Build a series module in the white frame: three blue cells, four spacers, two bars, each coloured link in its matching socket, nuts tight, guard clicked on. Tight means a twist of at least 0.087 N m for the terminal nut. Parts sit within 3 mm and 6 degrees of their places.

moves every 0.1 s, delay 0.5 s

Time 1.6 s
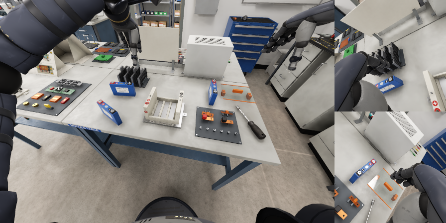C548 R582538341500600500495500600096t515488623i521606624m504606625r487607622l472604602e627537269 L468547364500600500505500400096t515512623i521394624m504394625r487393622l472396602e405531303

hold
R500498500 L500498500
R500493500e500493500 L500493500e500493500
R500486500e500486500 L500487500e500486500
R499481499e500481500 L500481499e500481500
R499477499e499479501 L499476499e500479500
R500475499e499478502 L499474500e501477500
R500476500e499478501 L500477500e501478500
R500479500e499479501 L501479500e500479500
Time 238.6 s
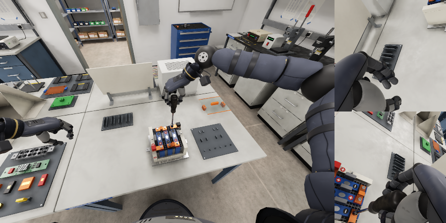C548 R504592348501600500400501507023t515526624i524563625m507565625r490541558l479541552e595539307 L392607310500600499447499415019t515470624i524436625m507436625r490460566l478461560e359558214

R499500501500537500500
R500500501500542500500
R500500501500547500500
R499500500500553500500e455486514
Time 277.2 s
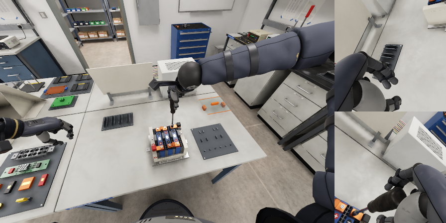C548 R504592347501600500470500595044t514517625i524576625m506576625r490540565l479539560e583515305 L392607310500600499447500415019t515470624i524436625m507436625r490460566l478461560e360558214

R501501501499466500500e510549509
R502501501499472500500e503539508
R501500501500485501500
hold
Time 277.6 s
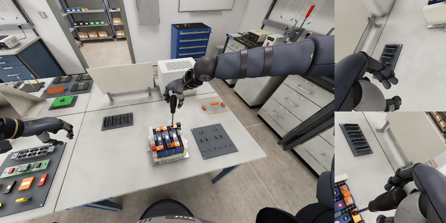C548 R504592347501600501423500563044t514517625i524576625m506576625r490540566l479539560e594521302 L392607310500600499447500415019t515470624i524436625m507436625r490460566l478461560e360558214

hold
hold
Rt501506500i500495500m500495500
hold
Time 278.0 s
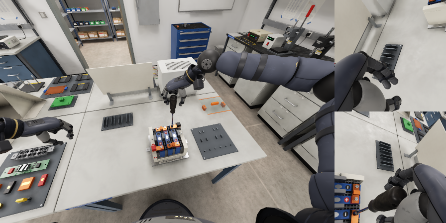C548 R505592347500600500403500524044t514517625i524576625m506576625r490540566l479539560e597538305 L392607310500600499447499415019t515470624i524436625m507436625r490460566l478461560e359558214

Ri500495500m500495500
Rt500505500i500494500m500495500
Rt500504500i500495500m500495500
R500500499t500504500i500494500m500495500
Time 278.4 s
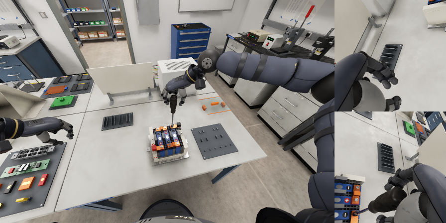C548 R505592348500600500403500523043t514517625i524576625m506576625r490540566l479539560e598540306 L392607310500600499447500415019t515470624i524436625m507436625r490460566l478461560e360558214

Rt500502500i500497500m500495500
Rt500500499i500499500m500494500
Rt500506499i499497499m500498499
Rt501515496i499493498m500496497r500501498l500500498
